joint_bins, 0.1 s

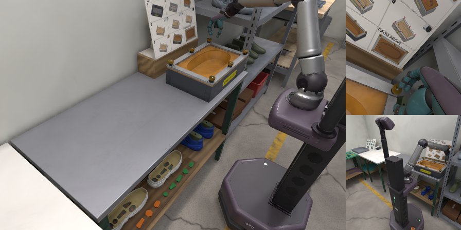R joints 27 33 4 75 10 36 -20, 651 -229 994, 0 0 -100, 98 -19 0, 35, tips 15 22 124, 24 72 125, 6 72 125, -10 40 65, -21 39 59. Torso joints 600. Base. Camera 57 1066 1509, 42 -64 -64, -81 -59 7

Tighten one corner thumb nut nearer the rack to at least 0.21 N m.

131 132 132 124 129 130 121 97 128 128 128 128 128 128 128 129 129 128 128 128 128 128 128 128 128 128 128
